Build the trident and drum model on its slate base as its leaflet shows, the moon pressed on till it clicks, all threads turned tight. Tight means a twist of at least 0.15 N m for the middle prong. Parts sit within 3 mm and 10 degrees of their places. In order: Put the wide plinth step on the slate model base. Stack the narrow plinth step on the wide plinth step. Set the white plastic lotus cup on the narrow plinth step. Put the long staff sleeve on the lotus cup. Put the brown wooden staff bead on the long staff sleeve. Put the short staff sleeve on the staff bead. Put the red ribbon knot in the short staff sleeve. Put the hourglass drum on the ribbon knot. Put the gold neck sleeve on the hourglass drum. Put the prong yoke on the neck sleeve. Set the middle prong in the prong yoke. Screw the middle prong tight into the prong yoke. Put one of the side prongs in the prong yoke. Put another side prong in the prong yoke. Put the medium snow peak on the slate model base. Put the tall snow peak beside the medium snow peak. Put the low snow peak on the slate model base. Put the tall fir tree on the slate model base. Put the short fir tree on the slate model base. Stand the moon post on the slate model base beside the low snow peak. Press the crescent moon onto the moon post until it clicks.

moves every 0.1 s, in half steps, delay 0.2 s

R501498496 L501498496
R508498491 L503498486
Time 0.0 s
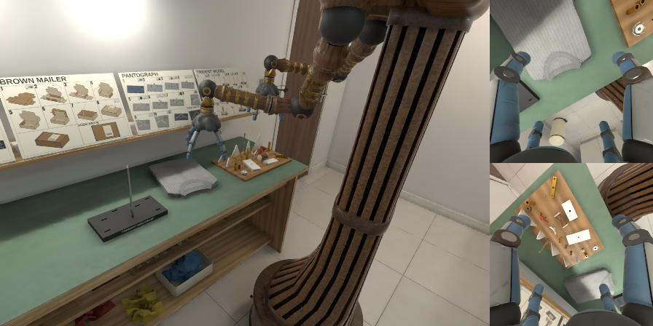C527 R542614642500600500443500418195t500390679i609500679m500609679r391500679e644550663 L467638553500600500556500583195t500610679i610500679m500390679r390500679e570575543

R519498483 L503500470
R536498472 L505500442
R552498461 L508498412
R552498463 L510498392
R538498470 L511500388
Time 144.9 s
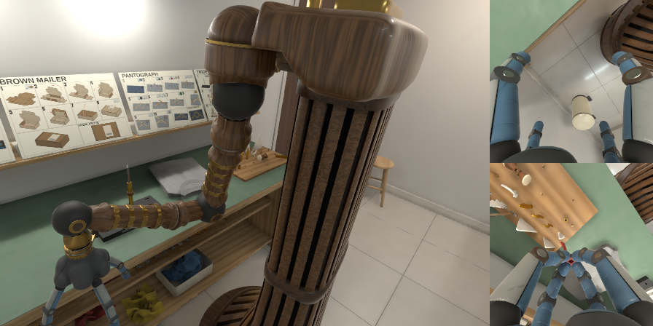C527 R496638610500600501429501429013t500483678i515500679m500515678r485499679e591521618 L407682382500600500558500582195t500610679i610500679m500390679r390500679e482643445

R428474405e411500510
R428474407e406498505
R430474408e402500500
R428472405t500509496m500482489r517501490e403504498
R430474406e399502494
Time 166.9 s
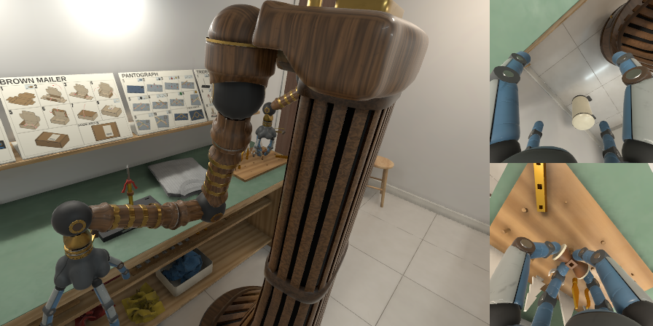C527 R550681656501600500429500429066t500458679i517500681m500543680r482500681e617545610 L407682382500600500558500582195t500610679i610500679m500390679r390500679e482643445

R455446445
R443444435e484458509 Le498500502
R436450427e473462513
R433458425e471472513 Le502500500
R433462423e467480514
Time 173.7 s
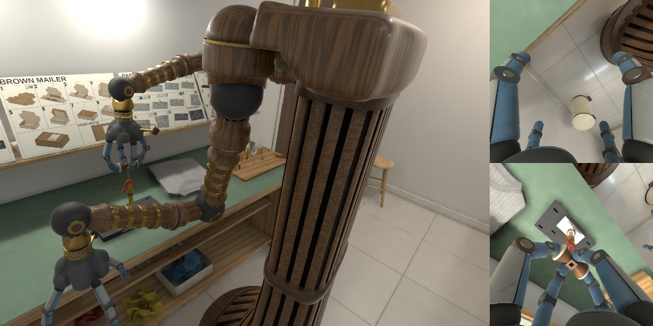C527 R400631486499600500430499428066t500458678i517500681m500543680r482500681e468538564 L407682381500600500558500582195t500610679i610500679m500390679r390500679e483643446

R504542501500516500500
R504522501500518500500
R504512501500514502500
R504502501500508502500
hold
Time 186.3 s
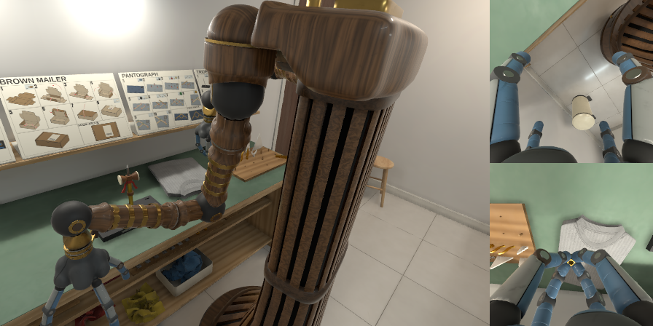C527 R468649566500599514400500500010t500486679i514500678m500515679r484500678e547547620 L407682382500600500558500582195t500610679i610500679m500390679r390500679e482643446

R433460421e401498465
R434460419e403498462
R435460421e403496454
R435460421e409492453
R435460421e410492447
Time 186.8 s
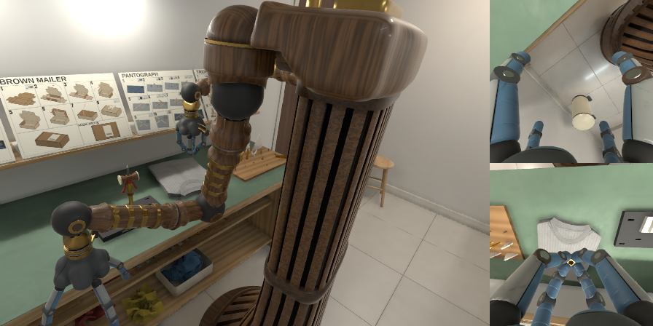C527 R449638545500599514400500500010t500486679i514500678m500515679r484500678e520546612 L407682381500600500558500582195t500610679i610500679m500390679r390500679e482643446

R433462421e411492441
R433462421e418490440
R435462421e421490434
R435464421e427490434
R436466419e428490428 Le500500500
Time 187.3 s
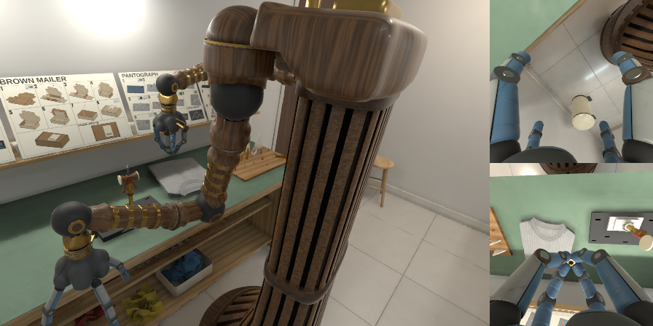C527 R431627523500599514400501500010t500486679i514500678m500515679r484500678e495543596 L407682381500600500558500582195t500610679i610500679m500390679r390500679e482643446

R434470419e429492422
R433472421e435494421 Le498506498
R435474423t499512493i485498491m501482489e440492418
R442482428e449494423
R450492438e458502431 Le500500500
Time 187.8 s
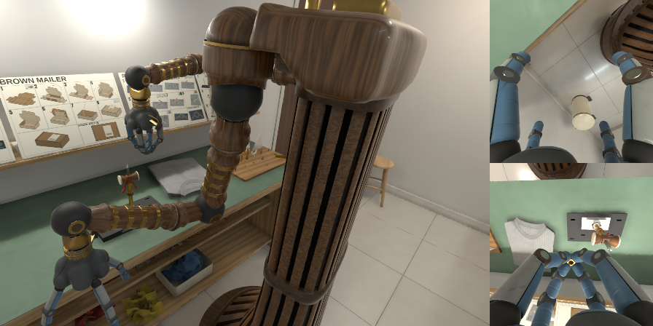C527 R412619501501599514400501500010t500486679i514500678m500515679r484500678e476540576 L407682381500600500558500582195t500610679i610500679m500390679r390500679e482644445

R460496452e468502443
R474500467 Le500494500
R485504481500498502500e487510473
R494500491
hold
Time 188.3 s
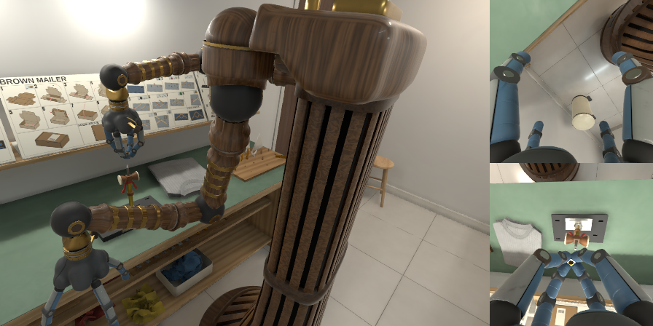C527 R400618487501599514400501499010t500485679i514500678m500515679r485500678e465539558 L407682381500600500558500582195t500610679i610500679m500390679r390500679e482644446

hold
hold
hold
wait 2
R506498503
hold
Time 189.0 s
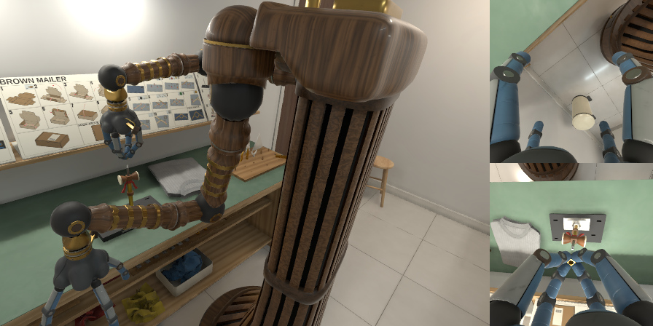C527 R399618486500599514400500499010t500485679i514500678m500515679r485500678e465540557 L407683381500600500558500582195t500610679i610500679m500390679r390500679e482643446

hold
hold
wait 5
R504504501498500500500
R504512501496500499500
R504520503494500501500
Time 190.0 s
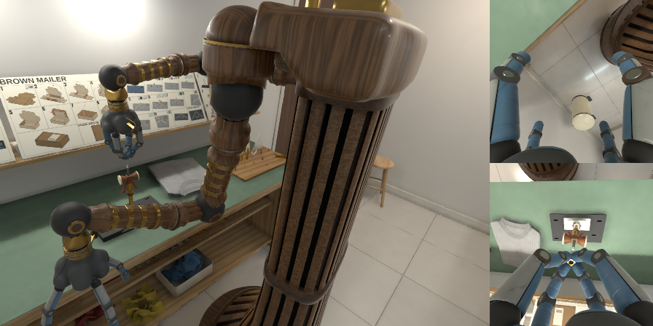C527 R400618486500599514400500499010t500485679i514500678m500515679r485500678e465540557 L407683381500600500558500582195t500610679i610500679m500390679r390500679e482643446

R504526503492502501500
R504528503
R502524502498500500500
R502524500e500510498
R504524499
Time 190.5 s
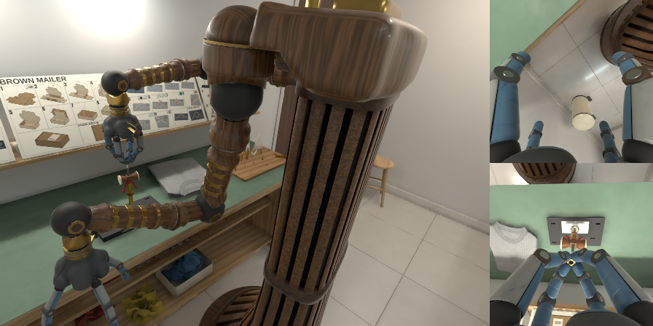C527 R400624486501600509400501500010t500485679i514500678m500515679r485500678e466545559 L407682381500600500558500582195t500610679i610500679m500390679r390500679e482643446

R504528501
R504534501
R504534501
R504526501t499513492r517500490
R502516500
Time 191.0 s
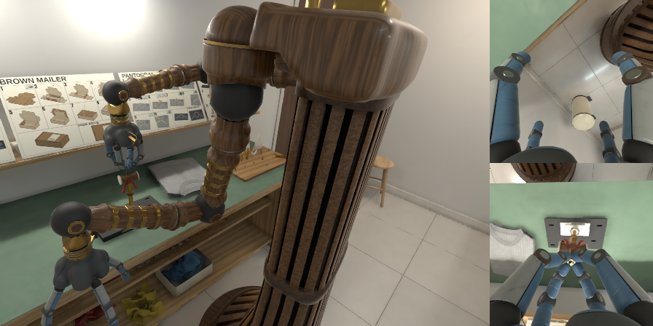C527 R400633486501600509400501499010t500485679i514500678m500515679r485500678e466549559 L407682381500600500558500582195t500610679i610500679m500390679r390500679e482643446

R502506500
hold
hold
hold
hold
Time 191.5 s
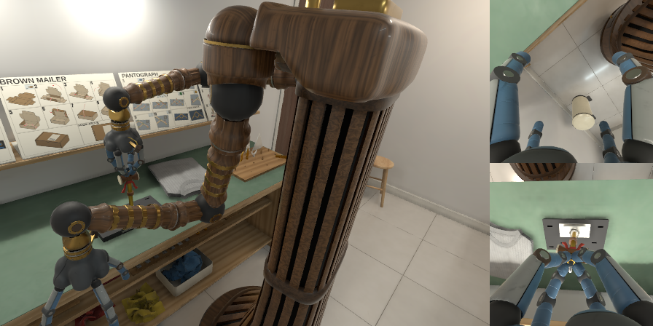C527 R400637486501600509400501499010t500485678i514500678m500515679r485499678e466552558 L407682381500600500558500582195t500610679i610500679m500390679r390500679e482643446

R504500501
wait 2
Rt500507496i492499496m500491495r509500495
Rt500499500i499500500m500499500r501500500
Ri501500500m500501500r499500500
Rt500499500i501500500m500501500r499500500
Rt500498499i502500499m500502499r498500499
Rt500498499i503500499m500503499r498500499
Rt500493500i508500500m500508500r493501500
Ri507500501m500506501r494501501
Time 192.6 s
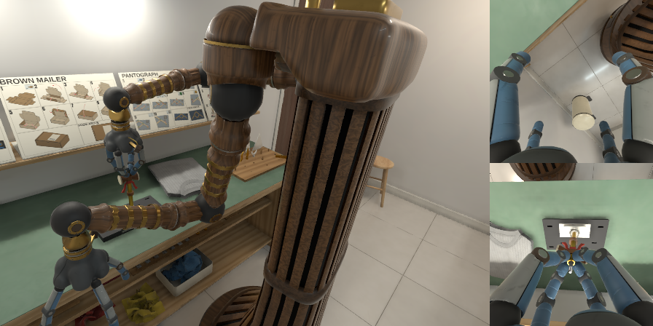C527 R400637486501600509400501499015t500483678i517500678m500517679r482499678e466552558 L407683381500600500558500582195t500610679i610500679m500390679r390500679e482643446

Rr496501501
Rm500501500
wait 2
R502484500t500495500i506500500m500506500r494500500
R506466503t500493500i508500500m500508500r492500500e499478504
R514444511e505464517
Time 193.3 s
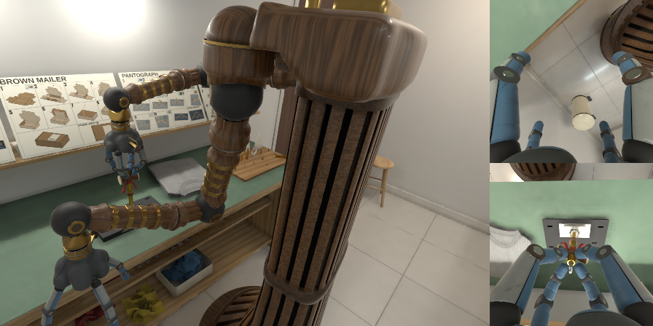C527 R400637486501600509400501499028t500476679i524500679m500523679r476500679e466552558 L407682381500600500558500582195t500610679i610500679m500390679r390500679e482643446

R528430524498504500500i503500500
R552444546498508500500
R573468568500510500500e548486580
R585492581500510500500e563496591
R590508584498510500500e571506590
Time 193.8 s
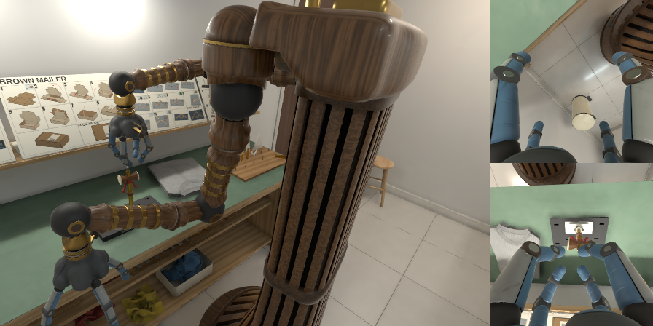C527 R405624491500600508400500502042t500469679i531500679m500531679r469500679e470545567 L407683381500600500558500582195t500610679i610500679m500390679r390500679e483643446

R590516584498512500500e577510588
R588520583500512498500e580510582
R588524585500512498500e589514579
R588524585498512498500e598516577
R588524583498512498500e599514569
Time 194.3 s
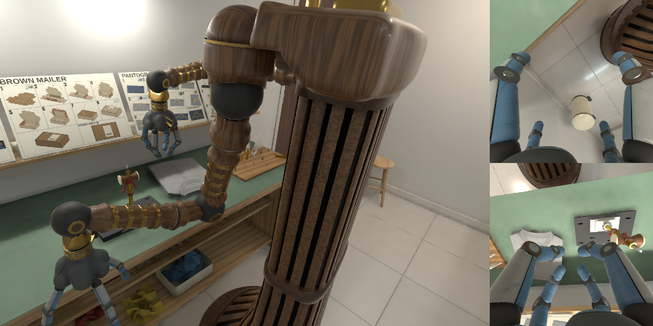C527 R426625512499600507401499511043t500469679i531500679m500531679r469500679e490545592 L407682381500600500558500582195t500610679i610500679m500390679r390500679e482643445

R588526583500512500500e603512562
R586524583500512500500e611510559
R586524583498512498500e615508552
R586526583498512498500e618508544
R586526583500512500500e621504537
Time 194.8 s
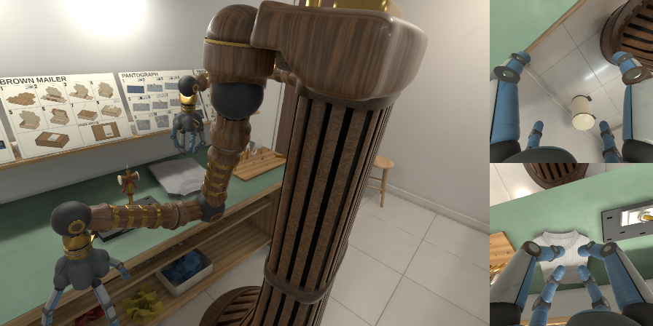C527 R451632537499600506403498523043t500469679i531500679m500531679r469500679e519548611 L407682381500600500558500582195t500610679i610500679m500390679r390500679e482643446

R587526581500512500500e623500529
R585526581500510500500e624498521
R585526581500510500500e626496513
R585526581500512498500
R585524581500512498500
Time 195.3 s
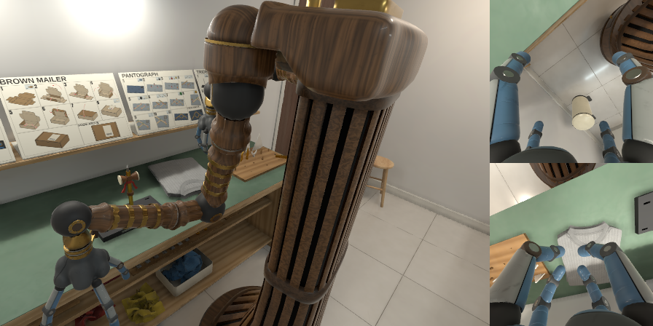C527 R474640560500600504406498534043t500469679i531500679m500531679r469500679e554549621 L407682382500600500558500582195t500610679i610500679m500390679r390500679e482643445

R584526583500512500500e622490490
R585526581500512500500
R585526579500512500500
R583526580500512500500e607490473
R583526580500512500500e597488469
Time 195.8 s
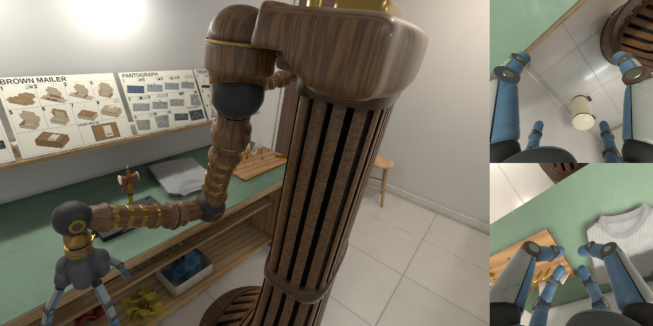C527 R497647583500600504410499544043t500469679i531500679m500531679r469500679e589547620 L407682382500600500558500582195t500610679i610500679m500390679r390500679e482643445

R583526580500512500500e585490467
R583526580500510500500e580490466
R583526580500510500500e574492465
R585526579500512500500e563496465
R585526579500512500500e555496467
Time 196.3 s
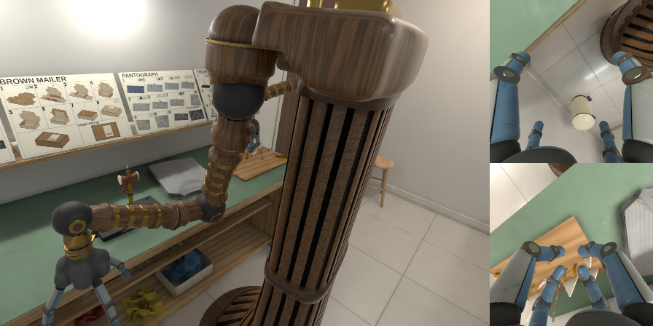C527 R520655606500600502415499553043t500469679i531500679m500531679r469500679e616545611 L407682382500600500558500582195t500610679i610500679m500390679r390500679e482643445

R583526580500512500500e548496470
R583526580500512500500
R583526580502512500500
R583528578502512500500e528508479
R583528578500512500500
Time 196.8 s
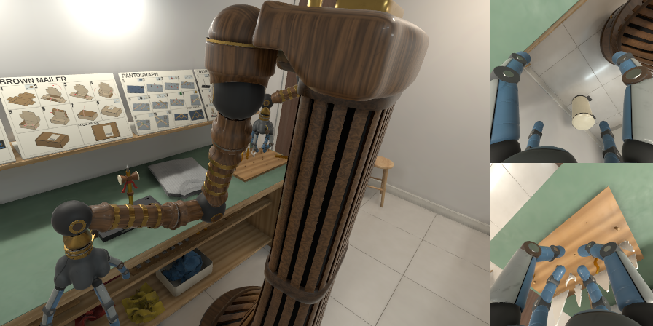C527 R543663629500600501422499562043t500469679i531500679m500531679r469500679e631544602 L407682382500600500558500582195t500610679i610500679m500390679r390500679e482643445

R583530580500512500500
R583530578500510498500
R582534576502510498500e498526498
R580536576502512500500e494528501
R571538566502510500500
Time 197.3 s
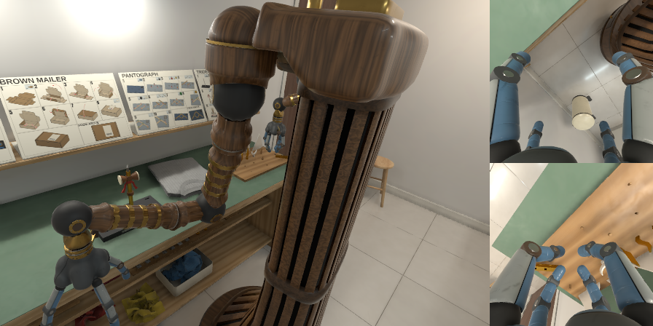C527 R565672652500600500429500570043t500469679i531500679m500531679r469500679e637549597 L407682382500600500558500582195t500610679i610500679m500390679r390500679e482644445

R559538556502508498500
R540532538502506498500
R524524523
R510514510502502498500
R504504503
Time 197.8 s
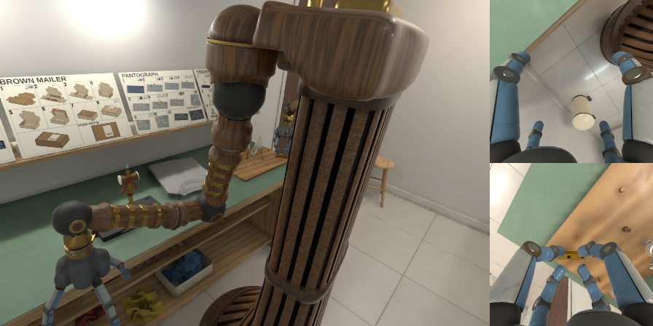C527 R583683669500600499435500576043t500469679i531500679m500531679r469500679e635558597 L407682382500600500558500582195t500610679i610500679m500390679r390500679e482643445

R500500498
hold
R500498498
hold
hold
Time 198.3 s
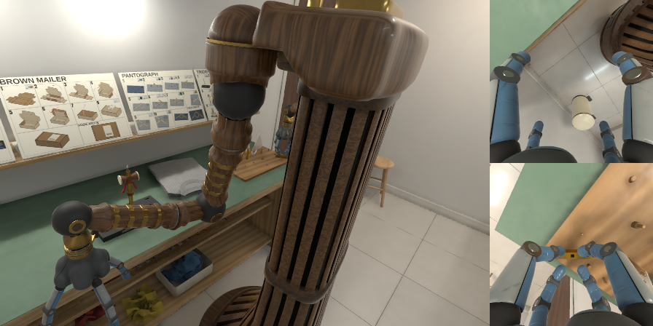C527 R584685671500600500436500577043t500469679i531500679m500531679r469500679e634560597 L407682382500600500558500582195t500610679i610500679m500390679r390500679e482643445

hold
R499496496
R497496493
hold
R498498498
hold
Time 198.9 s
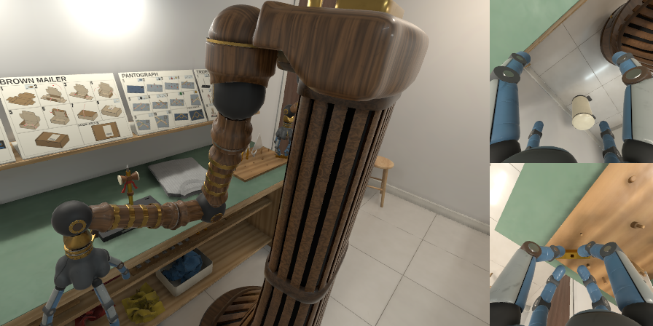C527 R584685671500600500436500577043t500469679i531500679m500531679r469500679e634560597 L407682382500600500558500582195t500610679i610500679m500390679r390500679e482643445

hold
hold
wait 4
R501502496
R500510498e491504506
R498518498
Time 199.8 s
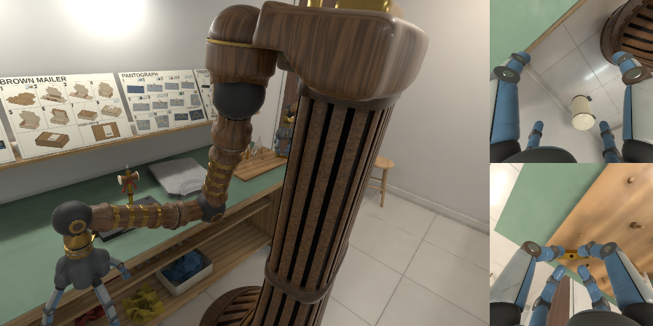C527 R584685670500600500436500577043t500469679i531500679m500531679r469500679e634560597 L407682382500600500558500582195t500610679i610500679m500390679r390500679e482643445

R498522498
R501518496
R502510498
hold
hold
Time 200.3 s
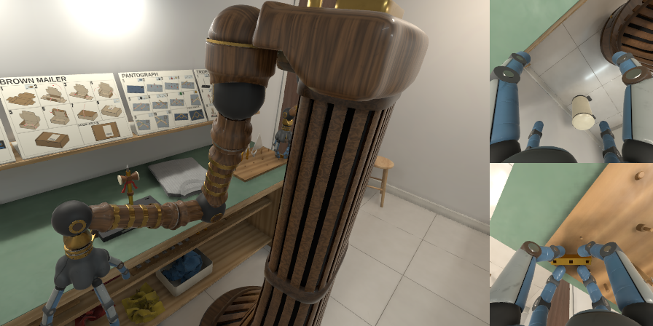C527 R584690670500600500436500577043t500469679i531500679m500531679r469500679e632562598 L407682382500600500558500582195t500610679i610500679m500390679r390500679e482643445

hold
Rt500505500i495500500m500495500r505500500
hold
Rt500505500i495500500m500495500r505500500
Rt500505500i495500500m500495500r506500500
Rt500504500i495500500m500495500r505500500
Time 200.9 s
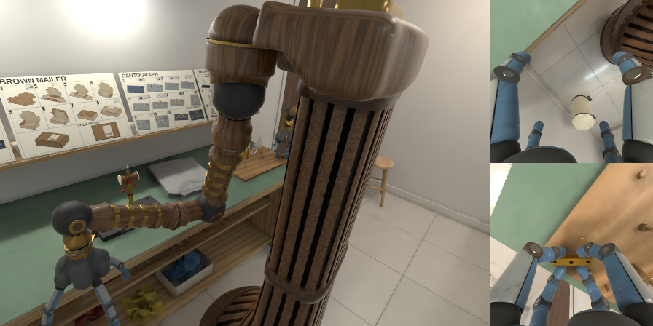C527 R584690670500600500436500577036t500473679i528500679m500528679r472500679e632563598 L407682382500600500558500582195t500610679i610500679m500390679r390500679e482643445

Rt500505500i495500500m500495500r506500500
Rt500499500i494500500m500497500r501500500
Rt500504497i494500496m500493496r507500496
Rt500509495i488501493m501487493r513499493
Rt500513494i484502490m501482490r518499490
